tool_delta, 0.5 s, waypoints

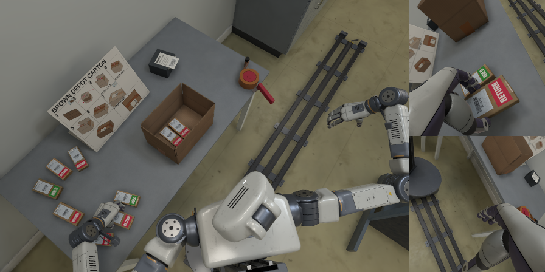R 631 993 488, 17 98 -1, -98 17 6, 96, tips 15 -12 123, 21 106 124, 4 107 125, -12 107 122, -28 104 102. L -333 1151 124, -2 100 -5, -33 -5 -94, 54, tips 14 -11 124, 24 -79 125, 7 -80 125, -10 -43 56, -22 -41 51. Base. Camera 1227, 3 92 40, 100 -3 0

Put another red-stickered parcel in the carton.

R500500500t500500500i500500501m500500500r500500500l499500500 L503350377491498514485t501484498i500508500m500507499r500500500l500500500 B500500500
